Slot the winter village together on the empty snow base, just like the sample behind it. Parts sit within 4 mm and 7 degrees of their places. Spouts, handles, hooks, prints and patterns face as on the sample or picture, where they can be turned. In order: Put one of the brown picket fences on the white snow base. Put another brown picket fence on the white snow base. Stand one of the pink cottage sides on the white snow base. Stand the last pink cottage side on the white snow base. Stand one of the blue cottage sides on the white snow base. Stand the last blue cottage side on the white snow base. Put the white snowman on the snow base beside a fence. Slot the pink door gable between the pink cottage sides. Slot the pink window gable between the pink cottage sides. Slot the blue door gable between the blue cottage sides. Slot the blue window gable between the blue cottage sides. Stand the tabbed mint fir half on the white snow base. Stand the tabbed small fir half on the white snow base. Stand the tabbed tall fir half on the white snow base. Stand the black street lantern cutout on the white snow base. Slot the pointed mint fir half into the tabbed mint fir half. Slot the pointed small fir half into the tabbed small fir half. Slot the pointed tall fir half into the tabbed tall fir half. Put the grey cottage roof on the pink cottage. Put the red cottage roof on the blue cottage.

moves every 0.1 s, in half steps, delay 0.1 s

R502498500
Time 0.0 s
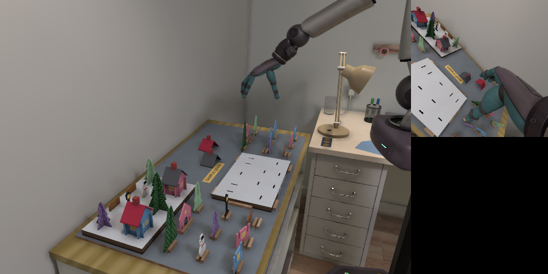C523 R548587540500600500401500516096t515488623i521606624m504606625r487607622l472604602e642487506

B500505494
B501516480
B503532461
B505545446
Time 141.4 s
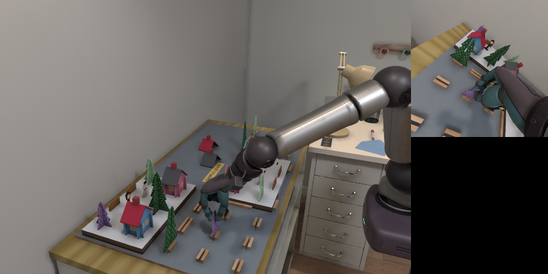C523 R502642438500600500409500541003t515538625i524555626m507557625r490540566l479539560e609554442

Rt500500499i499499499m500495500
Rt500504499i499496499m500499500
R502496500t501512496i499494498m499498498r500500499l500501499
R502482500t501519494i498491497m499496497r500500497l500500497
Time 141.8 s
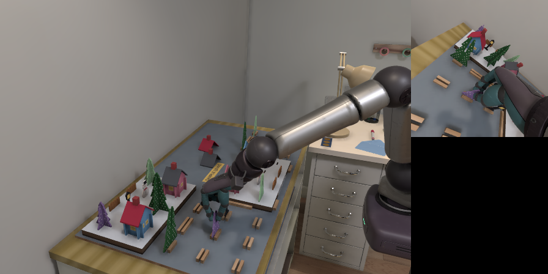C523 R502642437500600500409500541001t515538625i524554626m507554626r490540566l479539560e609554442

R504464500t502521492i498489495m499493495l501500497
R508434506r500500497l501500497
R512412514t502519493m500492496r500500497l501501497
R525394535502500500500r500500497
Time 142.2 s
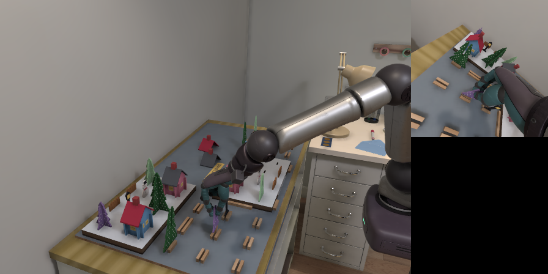C523 R502636438500600500409500541000t515540625i525553626m506555625r490540563l479539556e610553442

R540388557i496490496r500500497l500500498
R557396582502500502500r500500497l500500498
R571412602
R578432615
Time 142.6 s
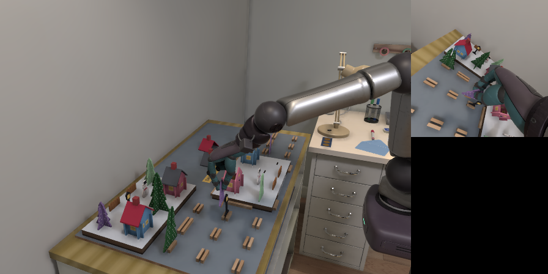C523 R508620446499600500409499541000t515540625i524553626m507555625r490540559l479540553e619547449

R584448623t503518493r500501498l500501498
R586462627500500502500
R590472629
R590480631r500501499l500501499
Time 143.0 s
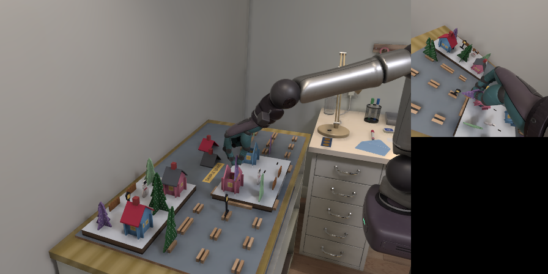C523 R520612465498600500409498541000t515540625i524553626m507555625r490540557l478541551e633542459

R590486631502500502500
R590492631
R592498631r499502500
R592502631
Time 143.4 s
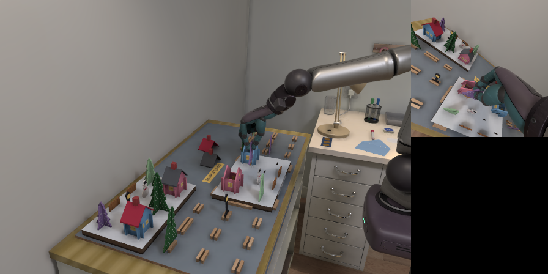C523 R534610485497600501409497541000t515540625i524553626m507555625r490541556l478542551e646540466

R590506631
R590512631502500502500
R590518631
R588528629
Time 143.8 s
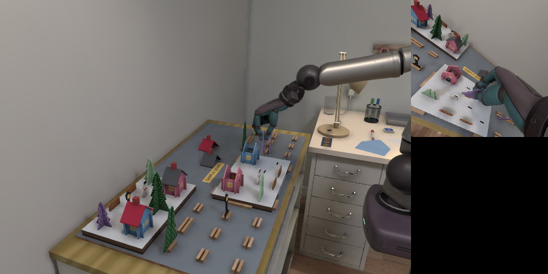C523 R548611506497600501409496541000t515540625i524553626m507555625r490543556l478542551e656540468

R586538627e514502504
R582554621e492500504
R577570610500500502500e466496499
R561582590
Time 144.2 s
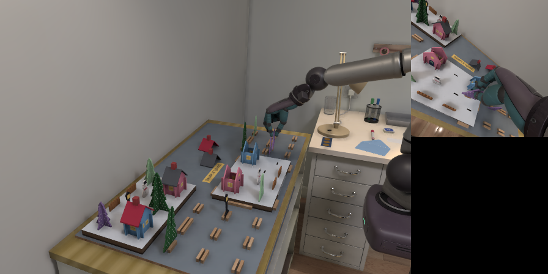C523 R561617525496600501409496541000t515540625i524553626m507555625r490543556l478542551e659540469

R546588567502500502500
R529580543504500502500
R517566527
R510544512t504518493m498491495r500500499
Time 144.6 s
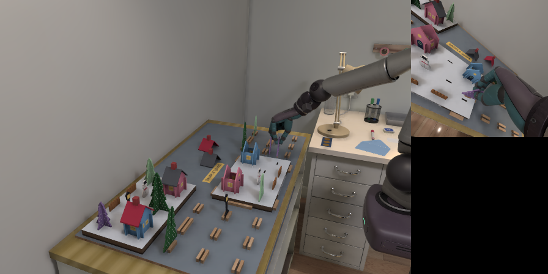C523 R567631535495600501409495541000t515540625i524553626m507555625r490543556l478542551e648540466

R506524506
hold
hold
hold
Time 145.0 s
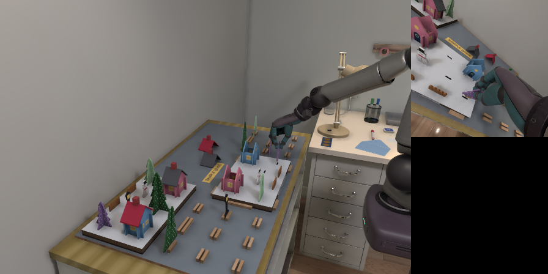C523 R568635536495600502409494541000t515540625i524553626m506555625r490543556l478542550e641540465

hold
hold
hold
R500500498
hold
hold
R500498500
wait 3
R502504498498506498500
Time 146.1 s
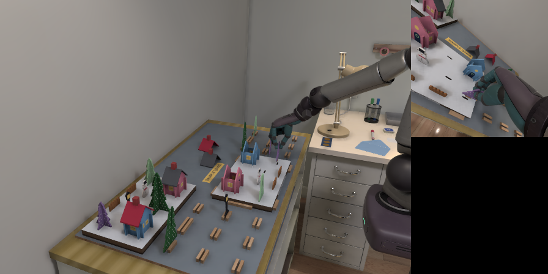C523 R568635536495600502409494541000t515540625i524553626m506555625r490543556l478542550e641540465

R502508498494510498500
R502512498494510498500
R500514500496508498500
R502516500
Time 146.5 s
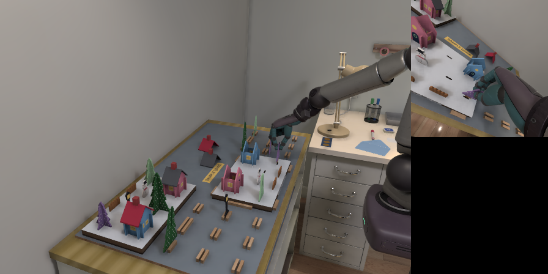C523 R568636536496600501410496544000t515540625i524553626m506555625r490543556l478542550e640540465

R502516500
R502512500
hold
hold
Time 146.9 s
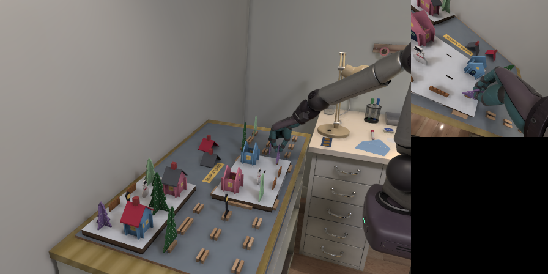C523 R568638536496600500411497546000t515540625i524553626m506555625r490543556l478542550e638540465

hold
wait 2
R502508500
R502516500
R502522500
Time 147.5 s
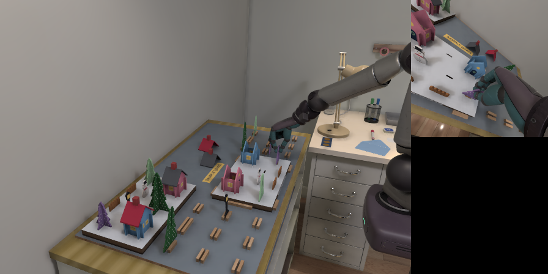C523 R568639536496600500411497546000t515540625i524553626m506555625r490543556l478542550e637541465

R502524500
hold
hold
R502512498
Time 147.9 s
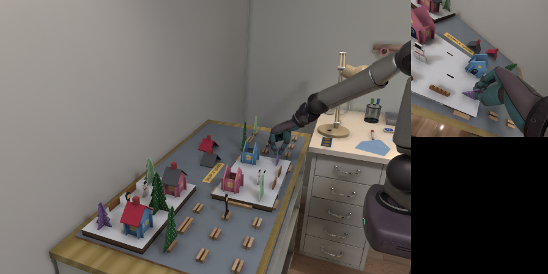C523 R568641536496600500411496546000t515540625i524553626m506554624r490543556l478542550e635541465

Rt503519493i497488496m500493497
hold
hold
R502506498t502514495i497491497m500495498
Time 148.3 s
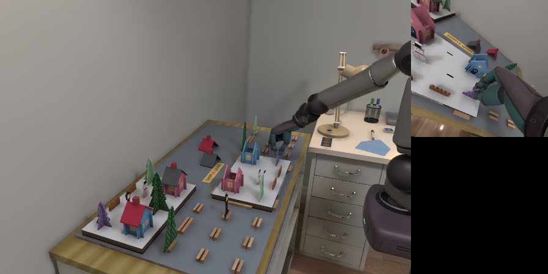C523 R568641536496600500411496546000t515540625i524553626m506554624r490543556l478542550e635541465

R502502498t501505499i499497499m500498500
Rt500499500i500501500m500501500
R502498498t500497500i501506501m500503500
R502484500t500495500i501507501m500505500
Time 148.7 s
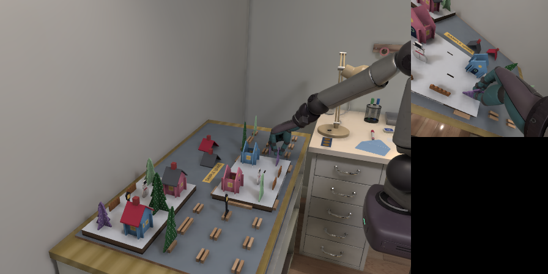C523 R568642536496600500411497546001t515538625i524554627m506555625r490543556l478542550e635541465

R500464500t500483499i500517499m500516500r500500503l500499503
R498440496t500483499i499512498m500517500r500499504
R492420490500498500500t500488499i499512498m500511500r500498507l501498506
R477410469i499505500r500499504l501499503
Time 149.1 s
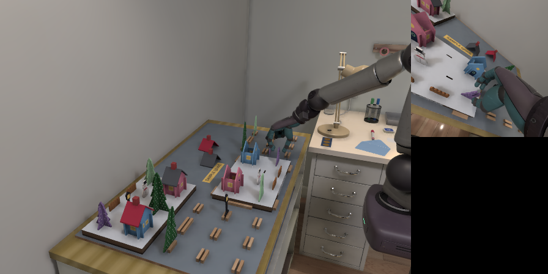C523 R567636535496600500411497546032t515523624i524569626m506571625r490542559l478541553e639540465

R458408449i500503500r500501504l500500502
R436418426r500500502l500500502
R421432409m500500501r500500502
R411448399
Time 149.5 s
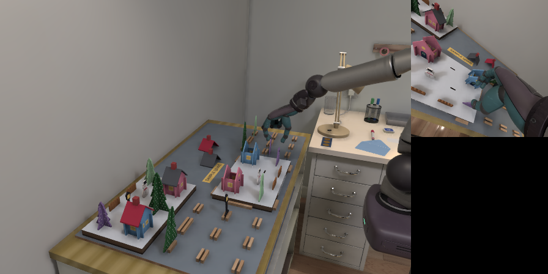C523 R561623527497600500411497545037t515521624i524573626m506572625r490541564l478540557e653540468

R407460393500500500500r500499501l500500502
R407472389r500499501
R405478387500498498500
R403484387r500500501l501500501
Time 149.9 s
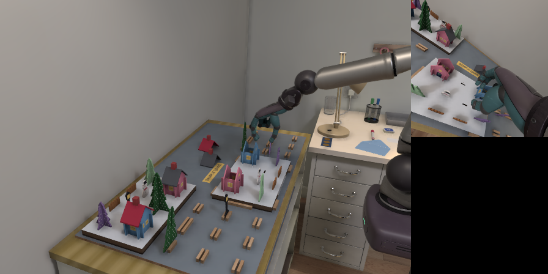C523 R546617511497600500411497545037t515521624i524573625m506573626r490540565l478539559e652540468

R404488385
R403490387
R406494385e426512450
R405496387500498500500e422516442
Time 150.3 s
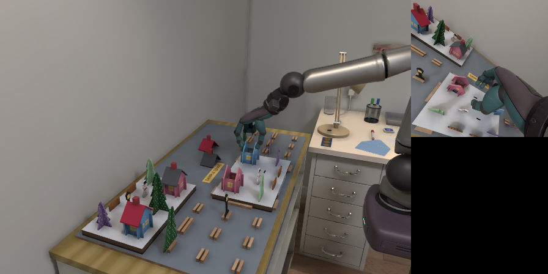C523 R531615493498600500410498544037t515521624i524573625m506573626r490540566l479539560e642540463

R406498385
R403498387
R405500387498498500500
R405500387
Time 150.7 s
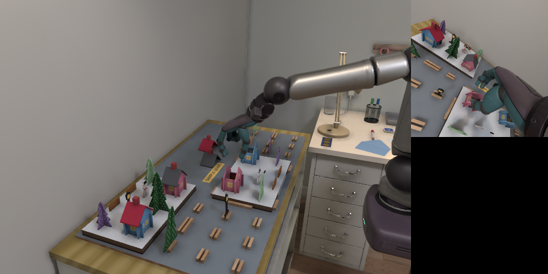C523 R516614476499600501410498543037t515521624i524573625m506573626r490540566l479539560e630543454

R405502387
R405502387500498500500
R405504387
R405506387500498500500
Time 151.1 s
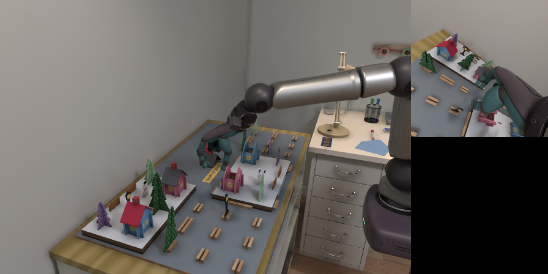C523 R501615458499600500410499543037t515521624i524573625m506573626r490540566l479539560e617549445

R405508389
R405510389
R409512393498498500500
R417516401
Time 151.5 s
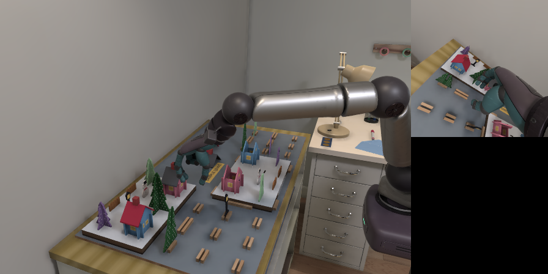C523 R486616441500600500409499542037t515521624i524573625m506573626r490540566l479539560e603559438

R429520414
R446524434500498500500
R463526455
R481518475
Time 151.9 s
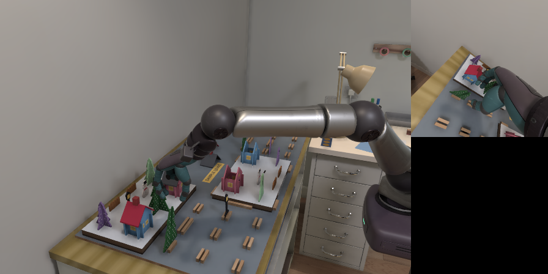C523 R474619427500600500409500541037t515521624i524573625m506573626r490540566l479539560e590572434

R492510488
hold
hold
hold
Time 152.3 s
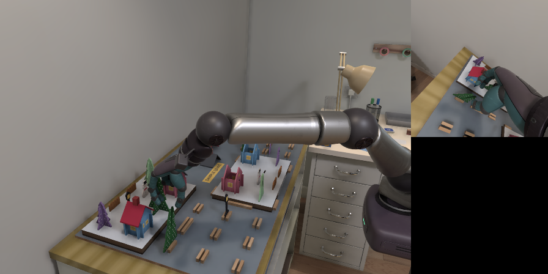C523 R472621425500600500409500541037t515521624i524573625m506573626r490540566l479539560e586577433

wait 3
R504498502
hold
R504496504
R504496502
hold
hold
R506516500t500504501i500495500m500494500
R508534500
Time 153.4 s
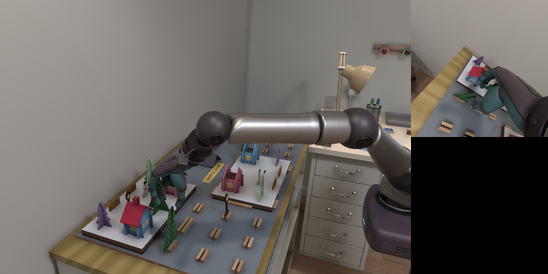C523 R472621425500600500409500541037t515521624i524573625m506573626r490540566l479539560e586577433

R508550500t500505500i500495500m500494500
R506552502t500506500i500494500m500494500
R504546502t500506500i500495500m500494500
R504536502t500505500i500494500m500494500
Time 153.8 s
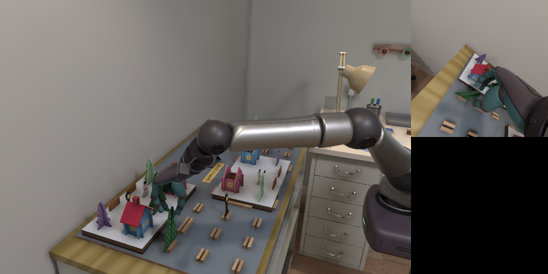C523 R473628425500600500409500541025t515526625i524567626m506565626r490540566l479539560e587576432

Rt500505500i500494500m500494500
R502510500t500506500i500494500m500494500
Rt500506500i500494500m500494500
Rt500506500i500494500m500494500
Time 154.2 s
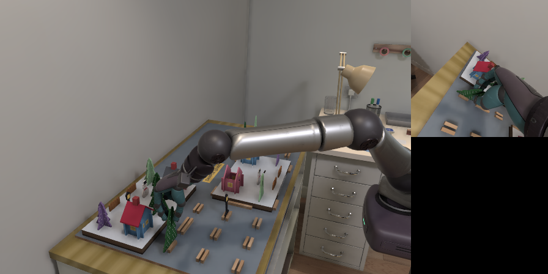C523 R473632425500600500409500541011t515533625i524559626m506558626r490540566l479539560e588576431

Rt500506500i500494500m500495500
R504498502i500495499m500498499
Rt501507497i499497498m500496497r500500499l500500499
Rt501514494i498495497m499493495r500500497l500500497
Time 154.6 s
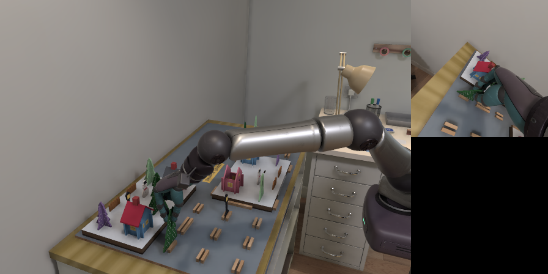C523 R473632425500600500409500541001t515537626i524553626m506553626r490540566l479539560e588577431

Rt502518492i497493497m499491495
R502494502r500500497
R504480502r500500497l501501498
R504462502l501501498
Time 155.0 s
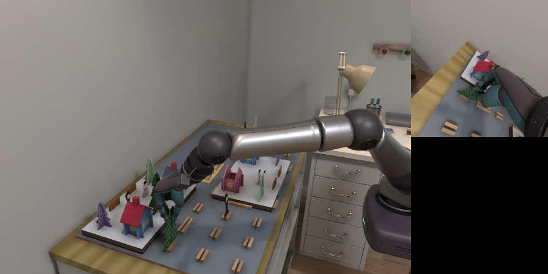C523 R473633425500600500409500541000t515539624i523553625m506553625r490540563l479539557e588577431

R506434504r500500497l501501498
R508410508t502516494r500500497l500500498
R517390525e509478518
R529378543500500502500r500501497l500500498e521464523
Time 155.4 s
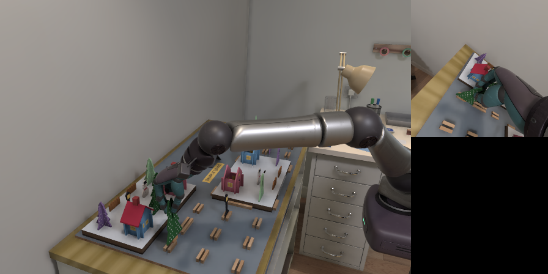C523 R473625425500600500409500541000t515539624i523553625m506552625r490540560l479541554e588575432

R544380567e539444527
R557390586
R567410604r500501499l500501498
R574428616502500502500
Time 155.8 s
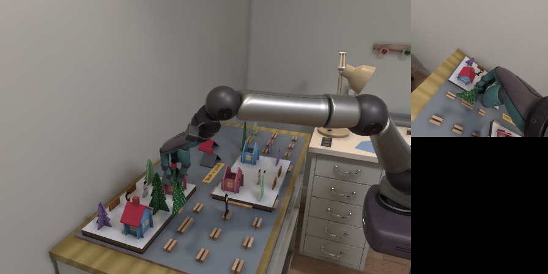C523 R478607434499600500409499541000t515539624i523553625m506552625r490541557l479541552e593568436

R580446625
R584460629r499501499
R584474629
R584482631
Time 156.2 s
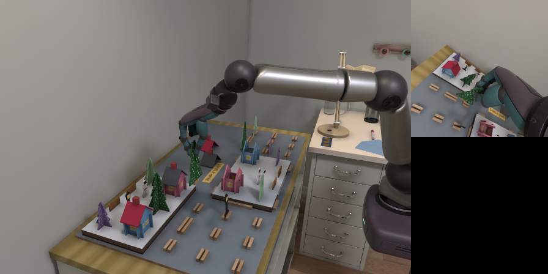C523 R490597452498600501409498541000t515539624i523553625m506552625r490542556l478541551e606555443

R586490633502500502500
R586496633
R586504633
R586510633
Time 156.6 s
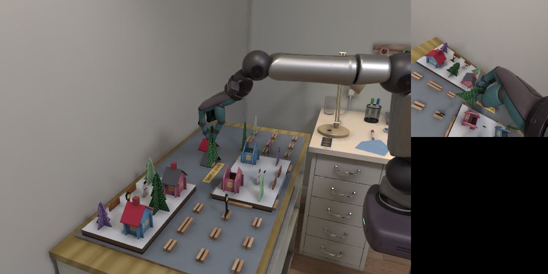C523 R502595472497600501409497541000t515539624i523553625m506552625r490543556l478542551e618547452

R584518633
R584526631500500502500
R582538627
R580552623502500502500
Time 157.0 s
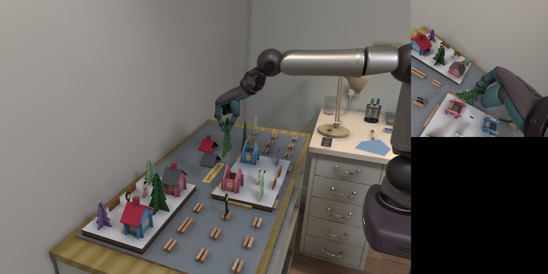C523 R515598493497600501409497541000t515539624i523553625m506552625r490543556l478542551e628543459

R575572612
R565588598502500502500
R550600576
R534600553
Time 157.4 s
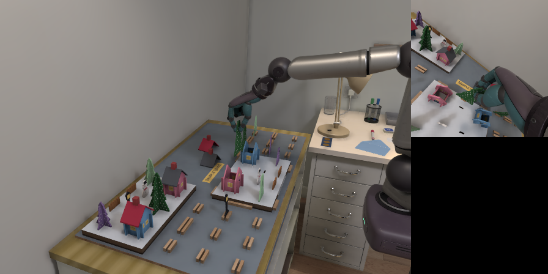C523 R526608511496600502409496541000t515539624i523553625m506552625r490543556l478542551e633541464

R521588531
R513572516502502502500
R508546506
hold
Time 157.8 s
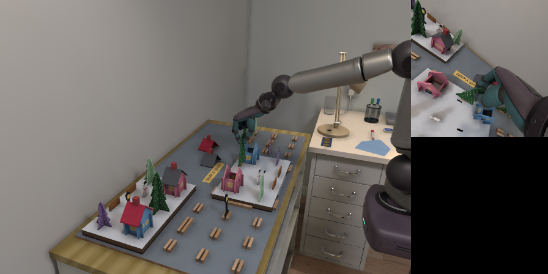C523 R530622517495600502409495541000t515539624i523553625m506552625r490543556l478542551e630542465

Rt501515494
hold
hold
hold
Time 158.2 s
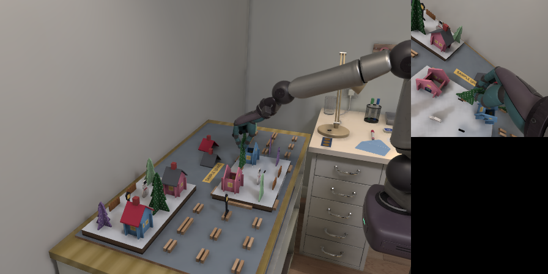C523 R530625518495600503409494541000t515539624i523553625m506552625r490543556l478542551e630542465

hold
R502504498496490502500
R500508498494484502500
R500512498494484502500
R500512500
R502514498
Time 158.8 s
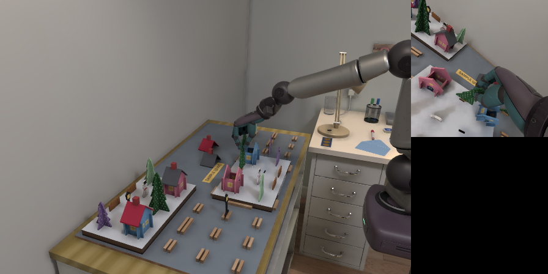C523 R530626517494600500407494536000t515539624i523553625m506552625r490543556l478542551e629542467

R504516498e490502498
R504512500
hold
hold
